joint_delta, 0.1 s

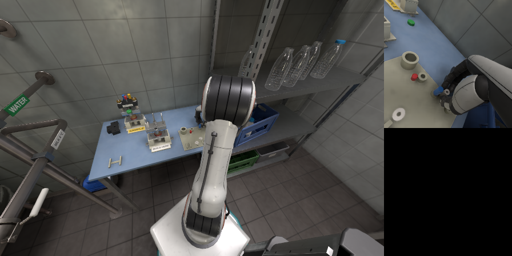R joints 55 16 111 37 44 -97, 474 -392 836, 0 0 -100, 100 -8 0, 19, tips 22 48 176, 33 88 177, 9 88 177, -14 57 92, -31 56 83. Torso joints 391. Base. Camera 3 102 1461, 54 -46 -70, -65 -76 0

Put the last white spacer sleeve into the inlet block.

R500500500500500500496t500502500i500496501m500497501r500500502l500500502 B500500500
